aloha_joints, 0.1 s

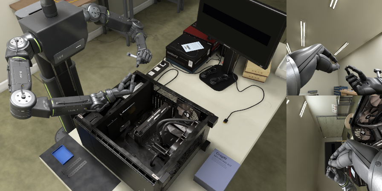R joints 82 37 -107 101 83 36 129, 532 31 423, -10 79 61, 84 40 -37, 0, tips 12 28 105, 14 45 106, 5 37 59, -8 35 53, -17 33 48. L joints 23 53 -39 114 45 30 40, 499 108 427, 42 -91 -1, -35 -15 -92, 0, tips 12 -30 104, 13 -47 106, 5 -37 59, -8 -34 53, -18 -33 48. Torso joints 779. Base. Camera 1118 -539 1169, -46 50 -73, 75 66 -2
[0.409, 0.927, -0.687, 1.993, 0.778, 0.519, 0.703, 0.00, 0.012, -0.030, 0.104, 0.013, -0.047, 0.106, 0.005, -0.037, 0.059, -0.008, -0.034, 0.053, -0.018, -0.033, 0.048, 1.425, 0.639, -1.875, 1.755, 1.457, 0.621, 2.243, 0.00, 0.012, 0.028, 0.105, 0.014, 0.045, 0.106, 0.005, 0.037, 0.059, -0.008, 0.035, 0.053, -0.017, 0.033, 0.048, 0.779, 0.000, 0.000, 0.000]

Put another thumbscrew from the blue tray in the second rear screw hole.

[0.409, 0.928, -0.687, 1.993, 0.777, 0.519, 0.704, 0.00, 0.013, -0.033, 0.103, 0.014, -0.044, 0.104, 0.005, -0.037, 0.060, -0.008, -0.034, 0.053, -0.018, -0.033, 0.048, 1.425, 0.638, -1.874, 1.755, 1.457, 0.621, 2.242, 0.00, 0.013, 0.032, 0.104, 0.014, 0.045, 0.105, 0.005, 0.037, 0.059, -0.008, 0.035, 0.053, -0.017, 0.033, 0.048, 0.779, 0.014, 0.044, -0.002]
